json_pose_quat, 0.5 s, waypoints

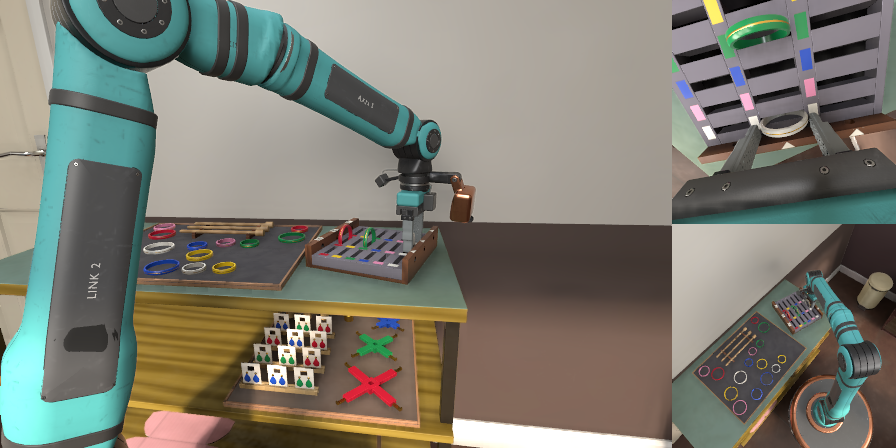R 421 -570 49, 0 0 -100, 82 -58 0, 68. Camera -340 -292 314, 95 -13 -27, -14 -99 -3
{"arm": {"position": [0.421, -0.570, 0.049], "rotation": [0.000, 0.888, 0.459, 0.001], "gripper": 0.068}}

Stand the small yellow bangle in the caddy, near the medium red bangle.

{"arm": {"position": [0.422, -0.542, 0.097], "rotation": [0.025, 0.889, 0.455, -0.046], "gripper": 0.060}}
